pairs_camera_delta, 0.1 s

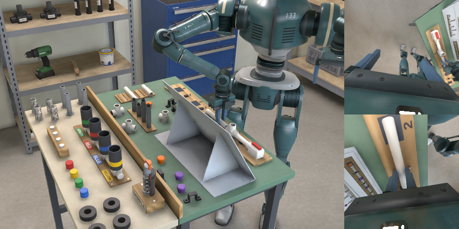R 217 23 1799, -1 86 51, 88 -25 42, 20. L 581 -118 1453, -1 85 52, -96 -16 24, 110. Base. Camera 997, 1 -85 -52

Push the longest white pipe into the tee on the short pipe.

R: position x=+7 y=+7 z=-7 rotation rx=+0.0 ry=+0.0 rz=-0.1 grip=-20
